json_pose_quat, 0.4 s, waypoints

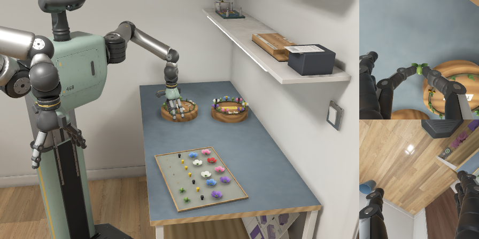R 420 -325 393, 0 0 -100, 0 100 0, 126, tips 0 -75 145, 23 74 147, 0 74 147, -23 74 147. L 125 578 100, 0 -1 -100, -91 41 0, 7, tips 0 14 144, 23 -78 144, 0 -11 146, -23 -89 140. Base. Camera 1249 -820 944, -54 71 -45, 80 60 -1
{"right": {"position": [0.420, -0.325, 0.393], "rotation": [0.001, 0.000, -1.000, 0.000], "gripper": 0.126, "thumb": [0.000, -0.075, 0.145], "index": [0.023, 0.074, 0.147], "middle": [0.000, 0.074, 0.147], "ring": [-0.023, 0.074, 0.147]}, "left": {"position": [0.125, 0.578, 0.100], "rotation": [0.003, 0.542, -0.841, 0.001], "gripper": 0.007, "thumb": [0.000, 0.014, 0.144], "index": [0.023, -0.078, 0.144], "middle": [0.000, -0.011, 0.146], "ring": [-0.023, -0.089, 0.140]}, "base": [0.000, 0.000, 0.000]}

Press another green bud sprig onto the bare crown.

{"right": {"position": [0.421, -0.326, 0.393]}, "left": {"position": [0.070, 0.643, 0.105], "rotation": [0.002, 0.543, -0.840, -0.001], "gripper": 0.000, "thumb": [0.000, 0.006, 0.141], "index": [0.023, -0.079, 0.144], "middle": [0.000, 0.000, 0.142], "ring": [-0.023, -0.090, 0.140]}, "base": [0.000, 0.000, -0.001]}
